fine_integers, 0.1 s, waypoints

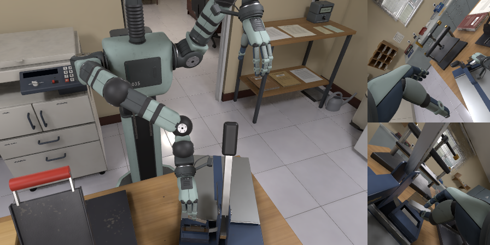R 674 14 102, 39 -3 -92, 88 -28 38, 1, tips 13 30 104, 13 50 105, 5 38 53, -9 35 47. L 516 225 487, 0 0 -100, -100 0 0, 81, tips 13 10 103, 18 -89 104, 3 -89 105, -11 -90 102. Camera 1079 -165 812, -73 26 -63, 33 94 1
67373,1438,10182,22865,16980,4333,100,1277,3004,10384,1331,4975,10476,523,3753,5276,-861,3540,4731,51620,22492,48722,22192,-22206,-15,8060,1260,1028,10332,1774,-8898,10427,337,-8947,10526,-1056,-9014,10208

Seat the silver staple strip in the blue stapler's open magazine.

67741,1384,10005,22835,17001,4401,0,1476,4776,9645,1602,3278,9725,520,3754,5266,-859,3543,4724,51615,22427,48733,22202,-22217,-14,8060,1260,1028,10332,1774,-8898,10427,337,-8947,10526,-1056,-9014,10208
